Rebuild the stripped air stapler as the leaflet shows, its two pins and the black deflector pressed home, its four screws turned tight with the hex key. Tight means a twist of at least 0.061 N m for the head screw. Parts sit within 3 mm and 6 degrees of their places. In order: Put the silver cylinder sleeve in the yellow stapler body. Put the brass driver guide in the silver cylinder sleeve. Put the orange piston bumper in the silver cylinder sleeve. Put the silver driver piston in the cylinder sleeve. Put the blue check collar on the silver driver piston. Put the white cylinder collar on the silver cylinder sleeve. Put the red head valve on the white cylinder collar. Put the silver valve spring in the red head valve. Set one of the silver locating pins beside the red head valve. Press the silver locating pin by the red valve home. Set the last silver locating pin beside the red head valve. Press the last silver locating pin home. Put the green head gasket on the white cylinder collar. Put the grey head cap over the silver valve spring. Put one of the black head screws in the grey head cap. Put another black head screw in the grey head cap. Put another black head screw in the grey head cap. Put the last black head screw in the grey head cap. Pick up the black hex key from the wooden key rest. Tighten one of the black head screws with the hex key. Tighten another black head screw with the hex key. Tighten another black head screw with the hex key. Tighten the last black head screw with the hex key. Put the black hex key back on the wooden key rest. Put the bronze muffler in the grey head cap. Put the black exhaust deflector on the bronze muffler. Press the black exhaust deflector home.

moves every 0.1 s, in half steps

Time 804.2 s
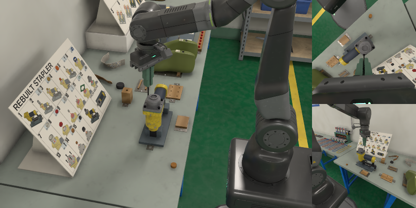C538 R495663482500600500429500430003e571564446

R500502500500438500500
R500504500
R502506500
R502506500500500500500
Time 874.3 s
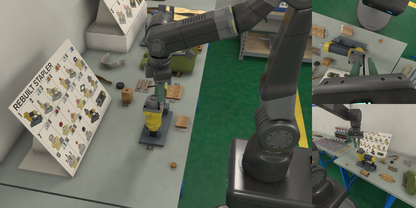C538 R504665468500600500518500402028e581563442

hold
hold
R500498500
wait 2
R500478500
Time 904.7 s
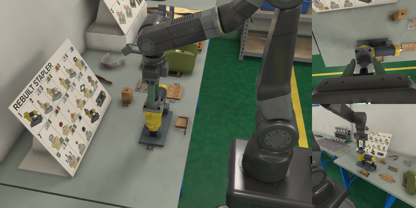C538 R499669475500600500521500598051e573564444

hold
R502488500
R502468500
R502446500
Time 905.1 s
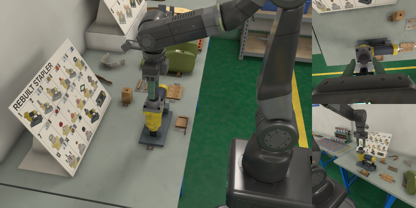C538 R499664475500600500521500598051e575564444

R502428500
R502428500
R502444500
R500466500
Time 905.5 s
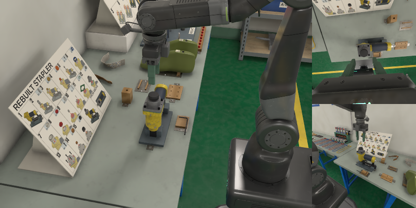C538 R500652475500600500521500598051e581563443

R500486498
hold
hold
hold
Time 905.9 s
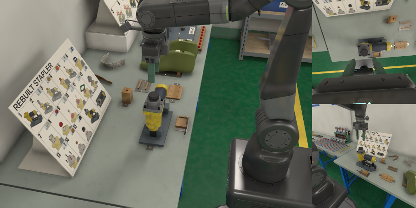C538 R499650475500600500521500598051e581563443

hold
hold
hold
hold
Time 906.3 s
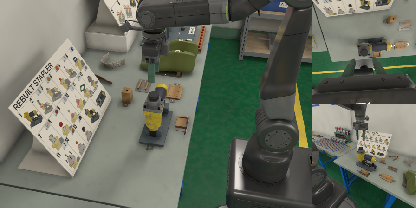C538 R499650475500600500521500598051e581563443

hold
hold
hold
hold
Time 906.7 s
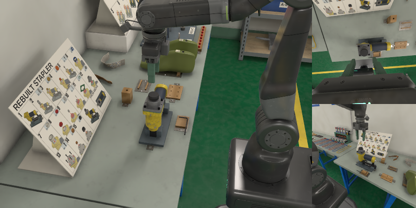C538 R499650475500600500521500598051e581563443

done
